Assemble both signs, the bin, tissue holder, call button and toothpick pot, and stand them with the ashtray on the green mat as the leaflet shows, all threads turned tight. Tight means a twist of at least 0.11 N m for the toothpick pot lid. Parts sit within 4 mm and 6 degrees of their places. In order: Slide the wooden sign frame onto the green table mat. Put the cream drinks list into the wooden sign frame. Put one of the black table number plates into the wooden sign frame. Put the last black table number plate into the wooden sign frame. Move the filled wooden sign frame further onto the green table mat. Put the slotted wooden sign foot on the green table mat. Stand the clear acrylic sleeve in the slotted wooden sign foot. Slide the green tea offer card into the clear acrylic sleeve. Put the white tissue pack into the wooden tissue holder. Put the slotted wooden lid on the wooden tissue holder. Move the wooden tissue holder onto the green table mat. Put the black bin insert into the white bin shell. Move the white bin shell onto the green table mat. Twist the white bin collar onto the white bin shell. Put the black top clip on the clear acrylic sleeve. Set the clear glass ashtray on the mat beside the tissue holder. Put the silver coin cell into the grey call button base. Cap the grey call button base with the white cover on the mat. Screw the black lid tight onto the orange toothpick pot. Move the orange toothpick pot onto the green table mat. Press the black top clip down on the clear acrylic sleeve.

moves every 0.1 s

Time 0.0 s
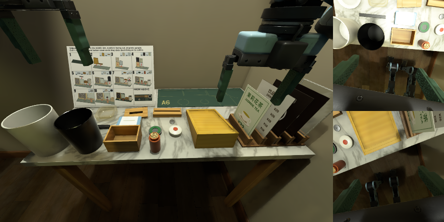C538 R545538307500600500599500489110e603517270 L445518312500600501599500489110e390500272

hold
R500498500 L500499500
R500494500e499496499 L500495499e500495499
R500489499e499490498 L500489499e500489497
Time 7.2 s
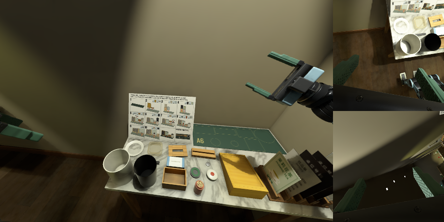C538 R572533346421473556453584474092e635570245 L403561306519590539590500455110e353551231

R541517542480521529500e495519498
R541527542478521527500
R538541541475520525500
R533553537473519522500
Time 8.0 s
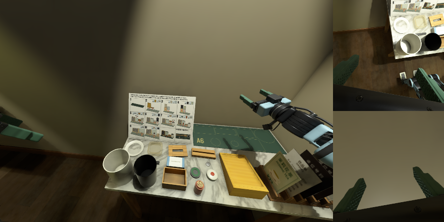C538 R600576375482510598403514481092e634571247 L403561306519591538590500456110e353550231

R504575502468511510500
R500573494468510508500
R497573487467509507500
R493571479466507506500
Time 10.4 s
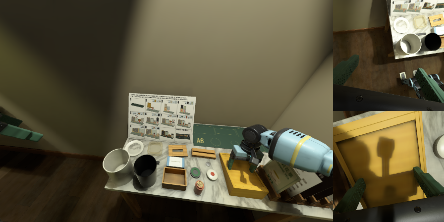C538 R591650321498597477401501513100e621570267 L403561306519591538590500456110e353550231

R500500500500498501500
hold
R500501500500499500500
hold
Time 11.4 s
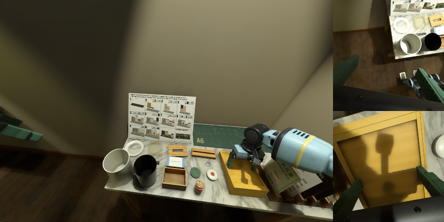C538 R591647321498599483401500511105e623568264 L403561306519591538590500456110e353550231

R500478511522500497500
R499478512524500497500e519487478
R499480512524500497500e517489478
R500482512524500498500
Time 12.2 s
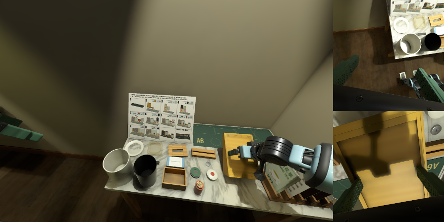C538 R591633331505587550401500512104e635564247 L403561306519591538590500456110e353550231

R500493507517500498500
R499495506515500498500
R499496506514500498500
R500497506514500498500
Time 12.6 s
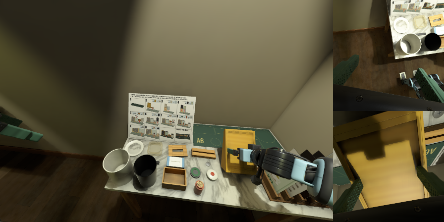C538 R591630335508573568401500512104e637567243 L403561306519591538590500456110e353550231

R500498505515500498500
R500498506515500498500
R500499506516500498500
R499500506517500498500
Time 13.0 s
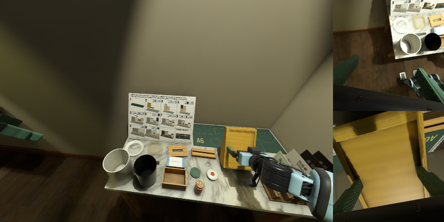C538 R590630337509555583401500512104e636572241 L403561306519591538590500456110e353550231

R499502506519500497500
R499503507522500497500
R500505507523499497500
R499506506520499497500e489521501
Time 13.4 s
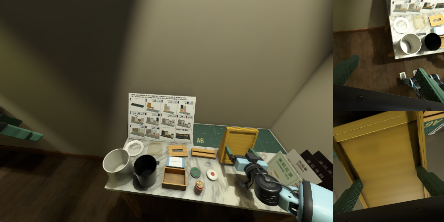C538 R590631340510527596401499511104e633582239 L403561306519591538590500456110e353550231

R499505504516500498500
R499505503510500499500
R499507500
R500504500
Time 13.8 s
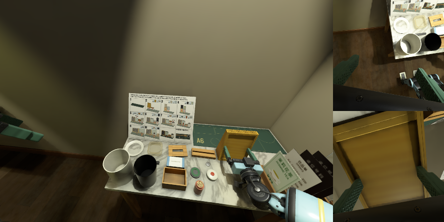C538 R590634341510511599401499510104e629588240 L403561306519591538590500456110e353550231

R500504500
hold
hold
hold
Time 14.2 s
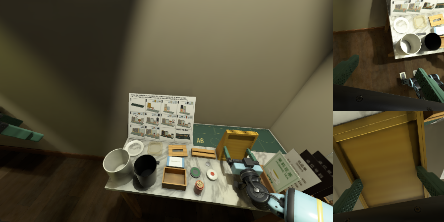C538 R590635342510510599401499510105e629588240 L403561306519591538590500456110e353550231

R500502500499500499490
R500502500499500499490 L500500500
R500502500499500499490
hold
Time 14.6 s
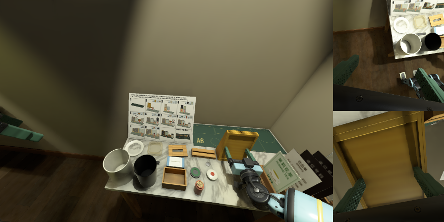C538 R590635341510511599401499510093e629588240 L403561306519591538590500456110e353550231

R499500496
R498498489
R498490484
R498479482
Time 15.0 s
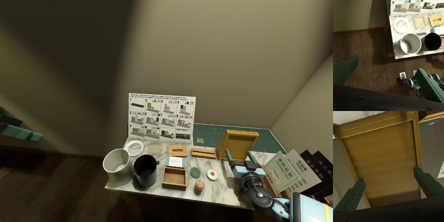C538 R589632337510511599401499510093e631587237 L403561306519591538590500456110e353551231

R500472485498501506500
R503471488494503517500
R507473491491505527460
R508479491489507532460
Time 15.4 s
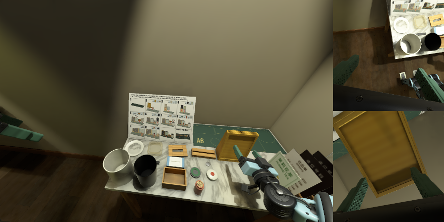C538 R591622332511522597404478516084e637578232 L403561306519591538590500456110e353551231

R510483492488509534460
R511485492488511534460
R513487491488513533470
R514489491488516533500
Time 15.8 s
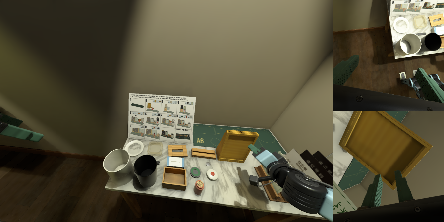C538 R596615328510546588434437540025e641568226 L403561306519591538590500456110e353551231

R514491492487517532500
R515492492487518530500
R516493491487520529500
R516494491487522528500
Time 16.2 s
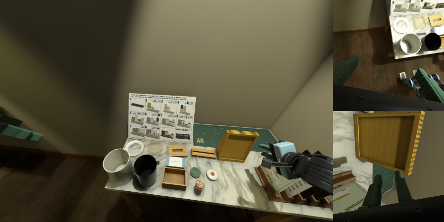C538 R603611324508566575481427566025e643561223 L403561306519591538590500456110e353551231

R516495491487524527500
R516496491486525526500
R517495491486526524500
R517496490486528522500e501492502
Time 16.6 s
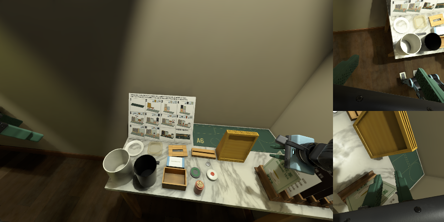C538 R610609320506582557534445576025e644557222 L403561306519591538590500456110e353551231

R517496490486529520500
R518496491486530519500
R518496491486531517500
R519496490485531515500
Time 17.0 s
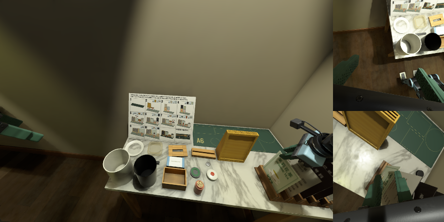C538 R618607316504593536577474558025e644556224 L403561306519591538590500456110e353550231

R519496490485532513500
R520496489485533511500
R521495489485533509500
R522496489485532507500
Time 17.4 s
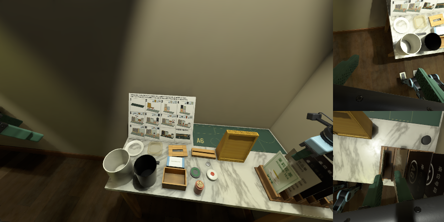C538 R627605311501599513598497517025e643556229 L403561306519591538590500456110e353551231

R520500490487528504500
R516504493490521502500
R510506495494513501500
R504503498497506500500
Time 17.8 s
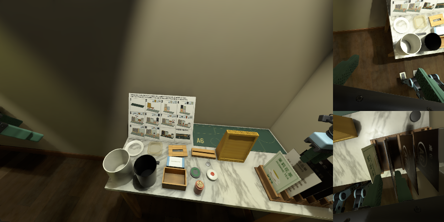C538 R632607309499600500599501490025e642558232 L403561306519591538590500456110e353550231

hold
hold
hold
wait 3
R501501499
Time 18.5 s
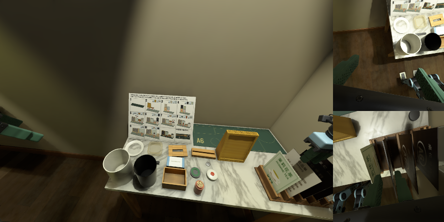C538 R632606309500600500599500489025e642558233 L403561306519591538590500456110e353550231

hold
R500500500
hold
R500501500
R502506499
R503510499499500499500
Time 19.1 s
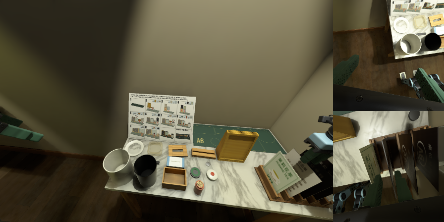C538 R633608308500600500599500489025e642558232 L403561306519591538590500456110e353551231

R502512499
R501510500
R501506500
R500502500
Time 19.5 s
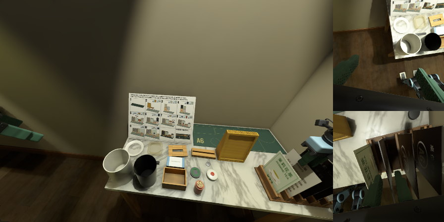C538 R634612308501600499599499489025e642559232 L403561306519591538590500456110e353550231

hold
R500500500500500500475
R500500500
hold
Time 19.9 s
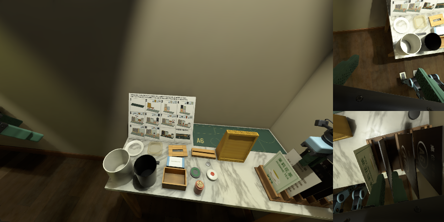C538 R633612308501600499599499489008e642559232 L403561306519591538590500456110e353550231

hold
hold
hold
R500488500
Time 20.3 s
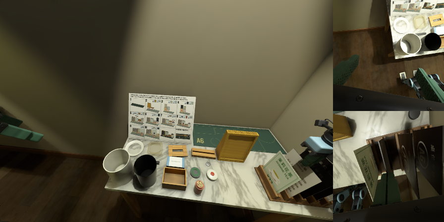C538 R633611308501600499599499489001e642559232 L403561306519591538590500456110e353550231

R500475500
R499462503500497500500e500489505
R498456507500493500500
R494455519500486499500
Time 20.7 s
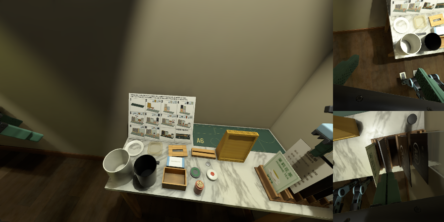C538 R633595310501600499600499496000e642555235 L403561306519591538590500456110e353550231

R490461531500479499500
R487466540500474499500
R486470544499472499500e479482546
R485473545499471498500e476472544
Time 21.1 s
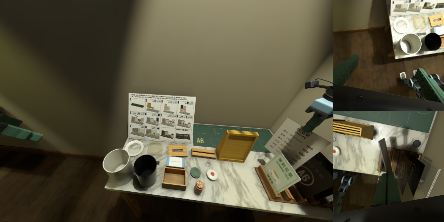C538 R627580327502600498594499534000e634551253 L403561305519591538590500456110e353550231

R485473545500470498500e472473543
R482473545500469498500e466477542
R479475543500468498500e462478542
R473473539500468499500
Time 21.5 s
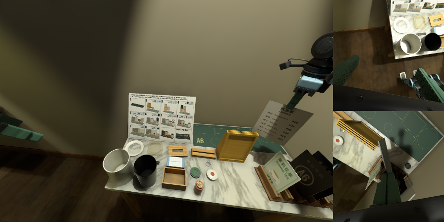C538 R619569346504600499568498573000e620540271 L403561306519591538590500456110e353550231

R467474531500469499500
R459475517500471498500
R454479502500472498500e489484505
R453484491500474499500e501482496
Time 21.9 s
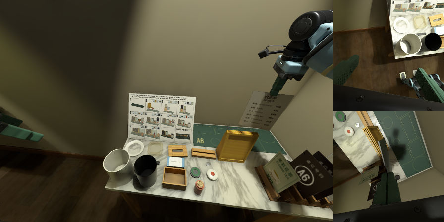C538 R601559351506600500531498595000e608532280 L403561306519591538590500456110e353551231

R456489485499478499500e505483491
R467501487499485499500e505488493
R480508492499491500500e505495494
R491508496499496501500e503497497
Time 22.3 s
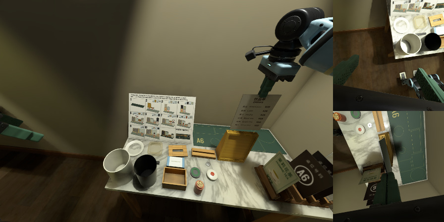C538 R589559347507600500511499599000e610527277 L403562306519591538590500456110e353550231

Re501501500
hold
hold
R500503499
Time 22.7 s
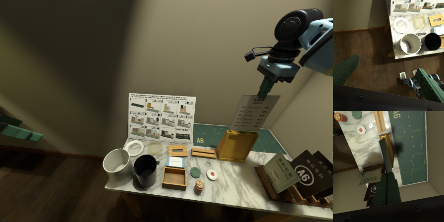C538 R589560346507600500511499599000e610527277 L403561306519591538590500456110e353550231

R501504498
R501504498
R500503499
R500504500
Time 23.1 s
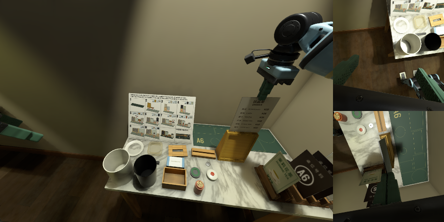C538 R589561346507600500511499599000e611528276 L403561306519591538590500456110e353550231

R500505500
hold
R500501500
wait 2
R499501502499500500500
